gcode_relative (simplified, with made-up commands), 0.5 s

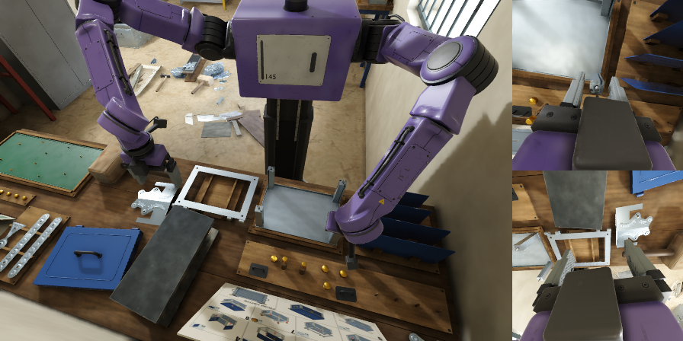R 468 -331 241, 0 0 -100, 0 -100 0, 94. L 485 177 104, -36 5 -93, 14 99 0, 47. Base. Camera 815 9 765, -61 -12 -78, -14 99 -4

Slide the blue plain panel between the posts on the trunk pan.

T2 G91 G1 X1.1 Y15.9 Z71.8 A0.0 B0.0 C0.5 S46.7
